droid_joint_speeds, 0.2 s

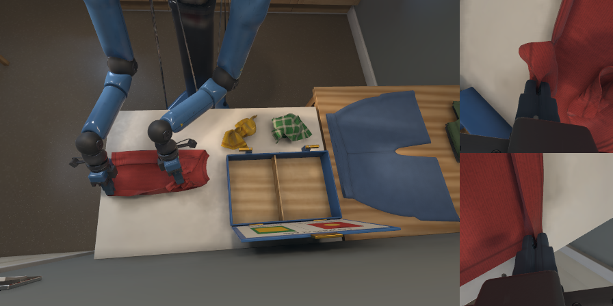R joints 4 6 93 8 -67 -104, 592 -227 35, 53 8 -84, 83 13 54, 4. L joints -35 10 95 -28 -88 -33, 528 30 74, 48 24 -84, -76 -36 -54, 4. Torso joints 684. Base. Camera 695 173 947, -32 4 -95, -10 99 7

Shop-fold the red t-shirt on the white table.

[0.04, -0.20, 0.14, 0.12, 0.32, -0.09, 0.98, -0.29, -0.11, -0.07, -0.43, -0.02, 0.62, 0.99, 0.000, 0.000, 0.000, 0.00]
